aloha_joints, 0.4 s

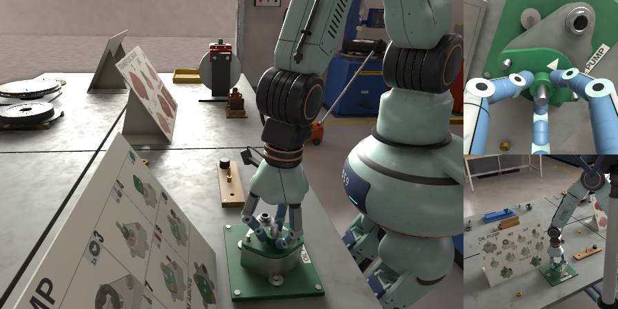R joints -36 28 123 -12 24 -136, 316 240 80, 1 -1 -100, -100 -4 -1, 21, tips 0 -17 146, 16 9 146, -17 10 146. Torso joints 292. Base. Camera 416 678 456, -5 -89 -45, -100 4 2
[-0.630, 0.484, 2.146, -0.206, 0.417, -2.366, 0.15, 0.000, -0.017, 0.146, 0.016, 0.009, 0.146, -0.017, 0.010, 0.146, 0.292, 0.000, 0.000, 0.000]

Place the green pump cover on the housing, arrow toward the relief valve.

[-0.629, 0.490, 2.145, -0.208, 0.412, -2.364, 0.18, 0.000, -0.020, 0.146, 0.019, 0.011, 0.147, -0.020, 0.011, 0.146, 0.292, 0.000, 0.000, 0.000]
